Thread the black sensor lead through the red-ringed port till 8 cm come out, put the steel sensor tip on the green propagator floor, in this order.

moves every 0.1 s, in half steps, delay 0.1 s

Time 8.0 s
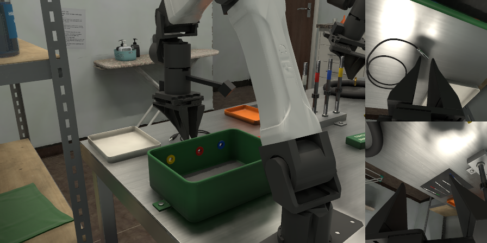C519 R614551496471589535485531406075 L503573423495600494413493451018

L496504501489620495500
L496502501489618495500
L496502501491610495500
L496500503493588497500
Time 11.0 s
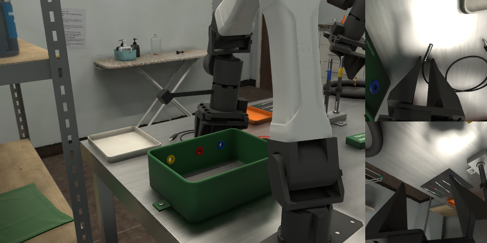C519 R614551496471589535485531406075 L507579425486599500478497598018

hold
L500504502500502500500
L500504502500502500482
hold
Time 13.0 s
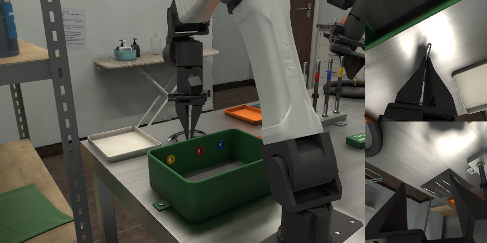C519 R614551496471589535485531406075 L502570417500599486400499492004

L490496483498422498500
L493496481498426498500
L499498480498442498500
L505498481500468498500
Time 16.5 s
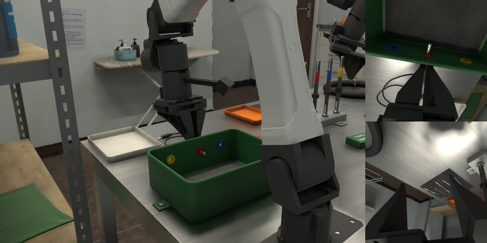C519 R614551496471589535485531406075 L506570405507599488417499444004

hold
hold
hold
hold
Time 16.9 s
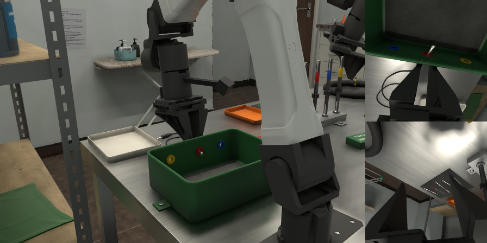C519 R614551496471589535485531406075 L506570405507599488417499444014

hold
hold
hold
hold
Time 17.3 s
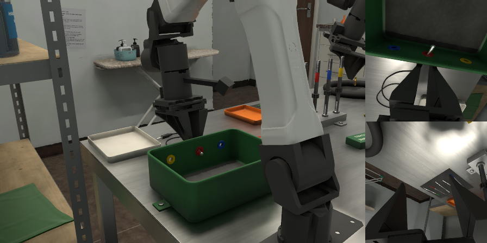C519 R614551496471589535485531406075 L506570405507599488417499444014

hold
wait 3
L500480502505500503506
L499460504513498508500
L498448502522498515500
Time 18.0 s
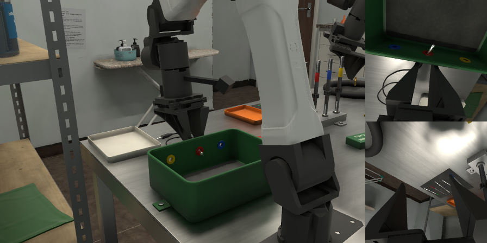C519 R614551496471589535485531406075 L506568406506599489417499444020

L500448500527500520500
L503456493531500522500
L508464489532500524500
L512478482532500524500
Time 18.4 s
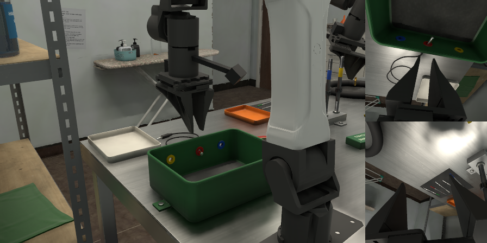C519 R614551496471589535485531406075 L506558405492599511417499444020

L513492480532500526500
L513504478534500525500
L513512478534500524500
L508522487532500524500
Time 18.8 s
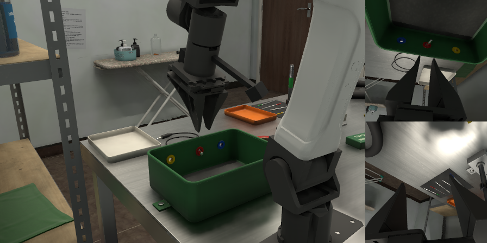C519 R614551496471589535485531406075 L509558401479593529417499445020

L501532496532500524500
L496532501527498520500
L496526503520498515500
L498514502511500508500
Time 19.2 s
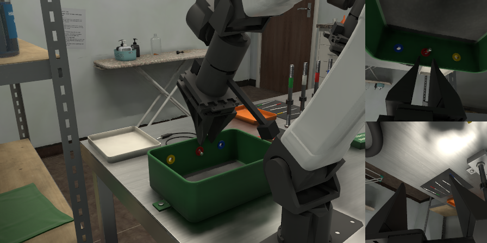C519 R614551496471589535485531406075 L509563400466582546417498444020

L498506502
hold
hold
L496508503502498500500
L492518503504498499500
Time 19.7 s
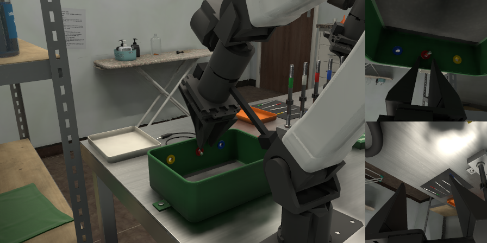C519 R614551496471589535485531406075 L509564400466581548417498444020

L493522505504498499500
L493520505504498499500
L495512505
hold
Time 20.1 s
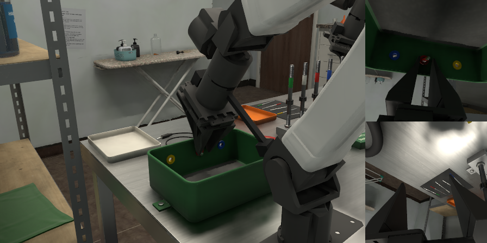C519 R614551496471589535485531406075 L508568400465580549418499443020

hold
L500502502
L500502502502502498486
hold
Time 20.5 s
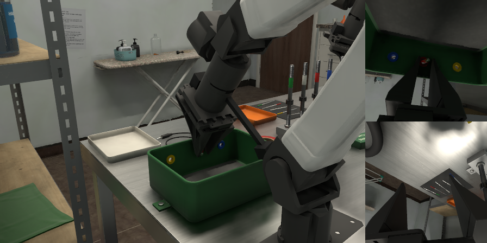C519 R614551496471589535485531406075 L508568401465580549418500443007

hold
L498500500500500502500
L500500500
L505498491498498500500
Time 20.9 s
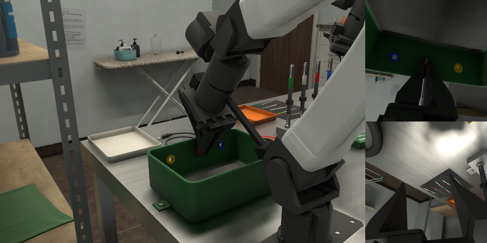C519 R614551496471589535485531406075 L508568401466580550418501443005

L513498478495494497500
L528498468490488489500
L541498464486484484500
L552500468481478480500
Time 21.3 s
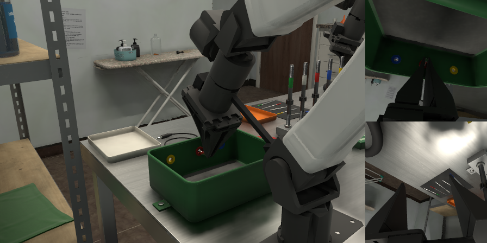C519 R614551496471589535485531406075 L512568397468583546420502440005

L559504473479476477500
L561506475476474475500
L561506477476474475500
L563504475476474475500
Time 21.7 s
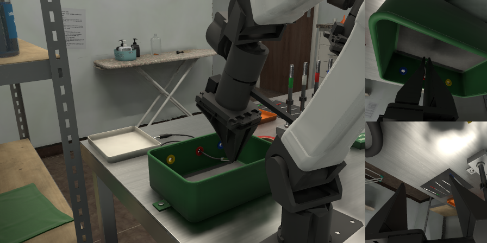C519 R614551496471589535485531406075 L524569392476593527433504426005

L559506475478474475500
L550514479478476475500
L534524485481478477500
L511534494485484482500
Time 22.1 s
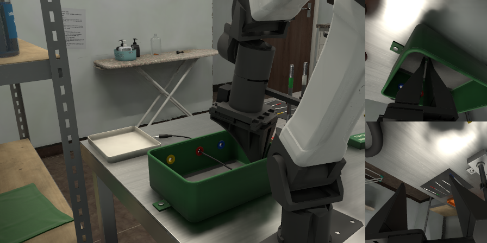C519 R614551496471589535485531406075 L533571388488599511446503416005

L494540499490488487500
L490534501
L492526501498498498500
hold
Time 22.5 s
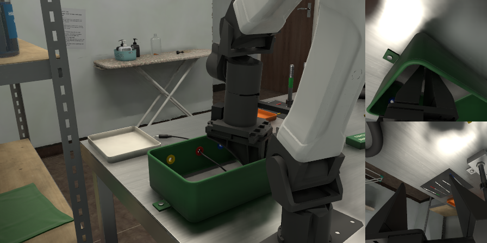C519 R614551496471589535485531406075 L532578388494600505450501413006

hold
hold
L496502503500500502511
hold
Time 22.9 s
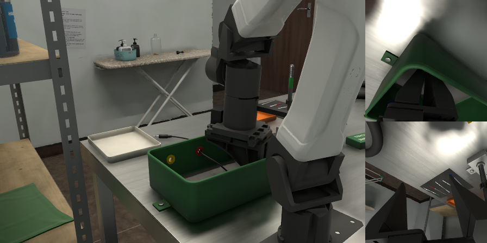C519 R614551496471589535485531406075 L532578387494600505450501413016

hold
hold
L497498505
L496480503
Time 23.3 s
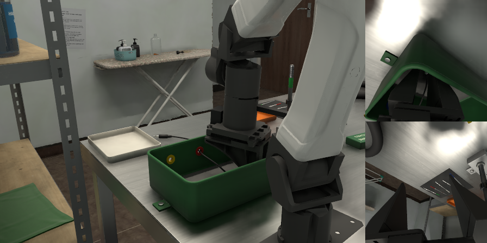C519 R614551496471589535485531406075 L532578388494600505450501413016

L496458503502500502500
L500434500505500505500
L502418498506500513500
L501414496509498521500
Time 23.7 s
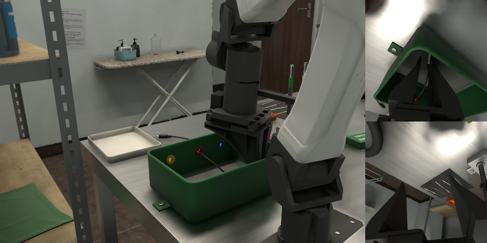C519 R614551496471589535485531406075 L532567388490599508450502413016

L501416496512498527500
L503416495514500528500
L503420495514500528500
L501432496512500525500
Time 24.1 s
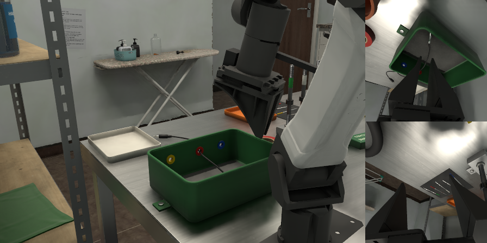C519 R614551496471589535485531406075 L533552388473595517450501414016

L501450496509498519500
L501470496
hold
L498496498500500502500
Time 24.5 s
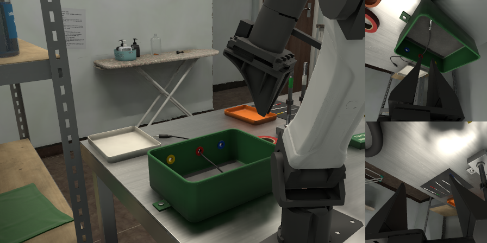C519 R614550496471589535485531406075 L533545387466592520450501413016

hold
hold
hold
hold
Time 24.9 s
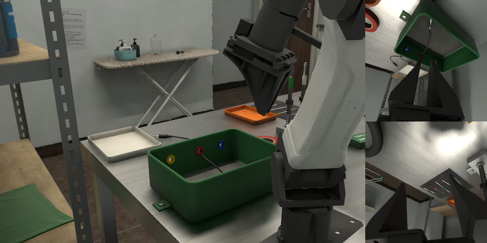C519 R614550496471589535485531406075 L533545387466592520450501413016

hold
hold
hold
hold
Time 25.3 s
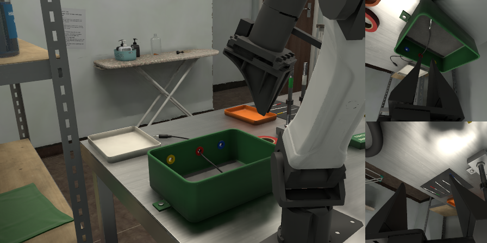C519 R614550496471589535485531406075 L533545387466592520450501413016

hold
hold
hold
hold
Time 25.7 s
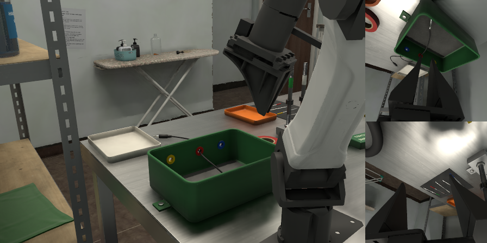C519 R614550496471589535485531406075 L533545387466592520450501413016

hold
hold
hold
hold
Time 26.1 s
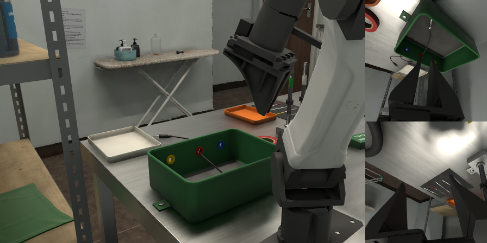C519 R614550496471589535485531406075 L533545387466592520450501413016

hold
hold
hold
hold
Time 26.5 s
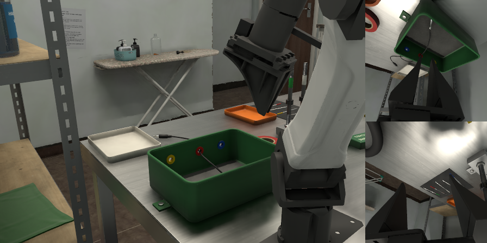C519 R614550496471589535485531406075 L533545387466592520450501413016

hold
hold
hold
hold
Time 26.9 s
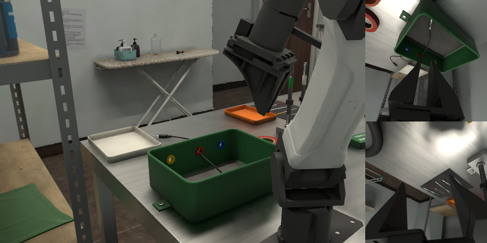C519 R614550496471589535485531406075 L533545387466592520450501413016

hold
hold
hold
hold
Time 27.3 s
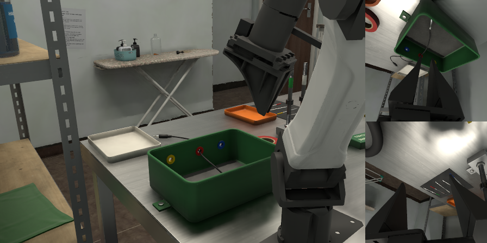C519 R614550496471589535485531406075 L533545387466592520450501413016

hold
hold
hold
hold
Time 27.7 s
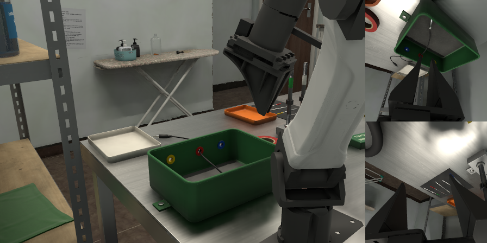C519 R614550496471589535485531406075 L533545387466592520450501413016

done
